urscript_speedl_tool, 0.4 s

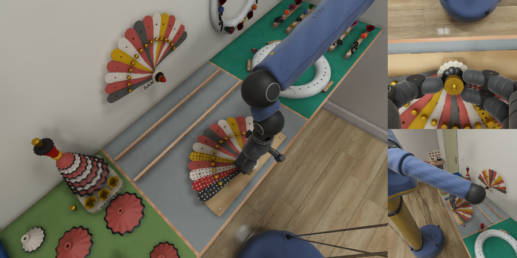R 156 744 299, 0 100 1, -76 0 -65, 26, tips 0 -25 158, 15 24 160, -15 23 160. Base. Camera 1590, -6 86 51, 100 8 0

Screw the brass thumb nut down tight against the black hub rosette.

speedl(in_tool([-0.003, 0.003, 0.000, -0.01, 0.00, -1.79]), a=5)
rq_move(211)
set_thumb([0.000, 0.000, 0.000])
set_index([0.000, 0.000, 0.000])
set_middle([0.000, 0.000, 0.000])
set_base([0.000, 0.000, 0.000])
